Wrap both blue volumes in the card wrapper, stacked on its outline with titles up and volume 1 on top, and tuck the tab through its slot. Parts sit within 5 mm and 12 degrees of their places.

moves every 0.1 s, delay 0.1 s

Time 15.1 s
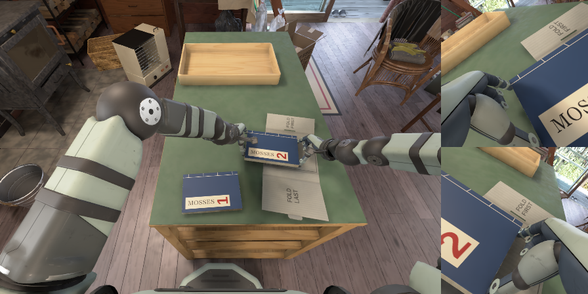C554 R572649353464593505515500599061t511490603i512589604m505537563r492534556e608554284 L525650364536593495486500401062t512511603i513411604m505463563r491467555e466555306 E500554

R534502491501502501500t513501500i503501500 L543502492500501498500t512498500e517525498
R522503493 L530504493t511498500i502501500e514522498
R509502496500501500500t513501500 L516504495t509497500e508518500
R500500499t511501500 L507502497i501502500e503510499
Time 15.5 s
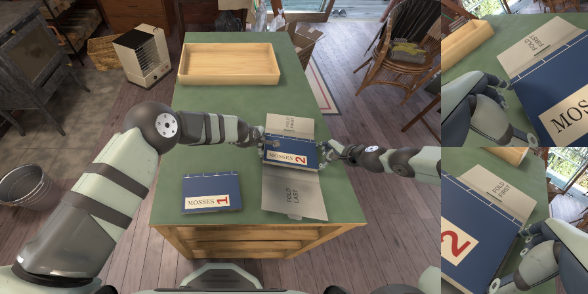C554 R587651350463593506517500599061t513490603i513589604m505537563r492534556e615556275 L539652362536593494484500401061t511511602i513412604m505463563r491467555e471564306 E500554

Rt510501500 Lt505497501i501503501e502506499
Rt508501500 Lt504497501i501505502
Rt507501500 Lt506497501i501506502
Rt506501500 Li501507502
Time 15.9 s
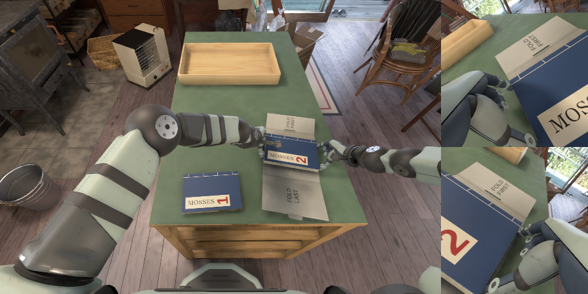C554 R587651350464593506517500598061t515489603i514589604m505537563r492534556e615556274 L540652362536593494484500401059t509510602i513413604m505463563r491467555e471566306 E500554

Rt505501500 Li501507502
R496498500t504501500 Li501507501
Rt503501500i501501500 Li501506501
R497499501501499501500t502501500 L503500496499499499500i501505501
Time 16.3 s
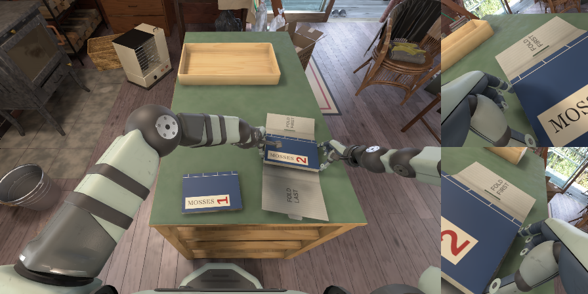C554 R587651350464593506518500598061t514490603i513589604m505537563r492534556e615556275 L540652362537593495484501401056t509509602i513419605m505463563r491467555e471566306 E500554

R498500502501498501500t501501500i501500500 L504501496499498499500t507497500i501504501e502507499
R499501502501497500500t500501500 L504502496500498500500t503497500i501504501e502510500
R500501502t504501500 L501502497500498500500e500508500
R503501500t501501499 L496501498t505498501i502504501e498504501
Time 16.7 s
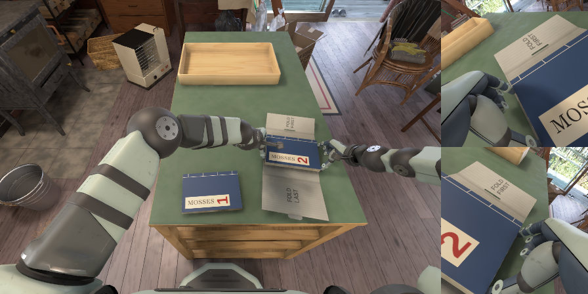C554 R588652351463593506515500599060t511490603i512590603m505537563r492534556e615557275 L541653362537593495486500401054t510508602i513420606m505463563r491467555e471568306 E500554

R505500498500499501500t504500499 L492501498t503498501e496502502
R507498498t500500499 L490500500t505499501e494501502
R507498498t500499501i499500500 L491498500t503502500i499491498
Lt501504500i499488497
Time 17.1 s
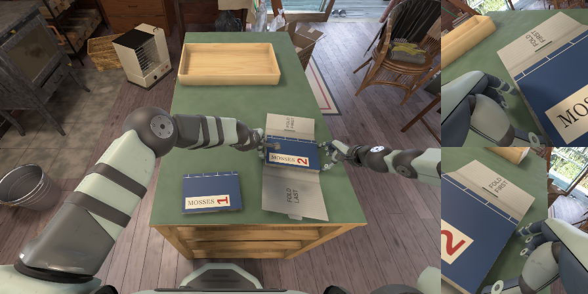C554 R591653351463593505514500599060t513491602i514590604m505537563r492534556e616558275 L538654362537593495487500401050t515506603i514424607m505463563r491467555e469568307 E500554

Rt499499501i499499500 Lt497504500
Rt501499500 Li499495499
hold
Rt500500501
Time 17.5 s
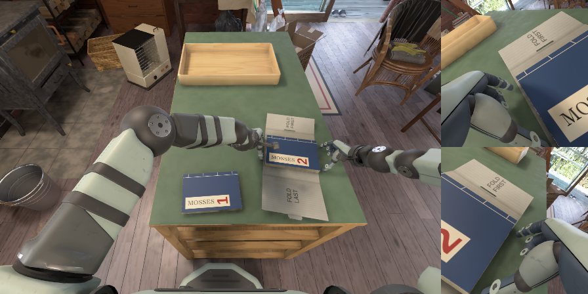C554 R591653351463593505514500599060t513490603i513589604m505537563r492534556e616558275 L538654362537593495487500401061t513511603i513412604m505463563r491467555e468568307 E500554

hold
R498498499 L498499500
L497499500
hold
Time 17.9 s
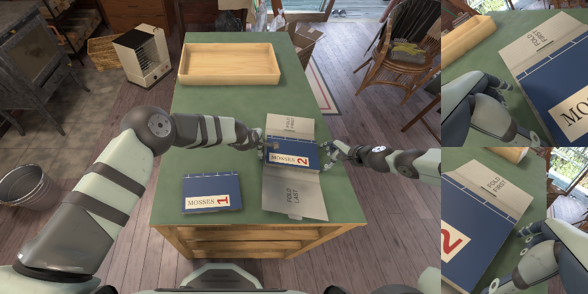C554 R591653351463593505514500599061t513489603i513589604m505537563r492534556e616558275 L538654362537593495487500401061t513510603i513411604m505463563r491467555e468568307 E500554

hold
hold
R499499499
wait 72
R497492498 L498492498
R495484497 L495484496
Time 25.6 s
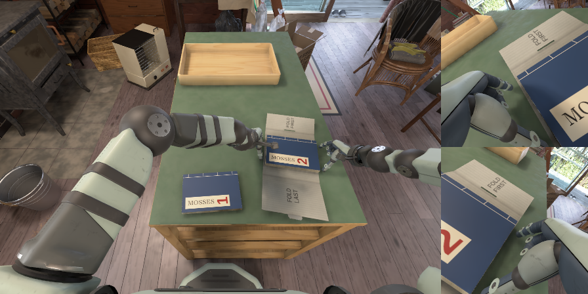C554 R591653351463593505514500599060t513490603i513589604m505537563r492534556e616558275 L537654362537593495487500401061t513510603i513411604m505463563r491467555e468568307 E500554

R488477494 L488475492500499500500
R480474491500499500500 L480472487
R470478486500497500500 L470477481500498500500
R462485483500496500500 L461486476500496500500
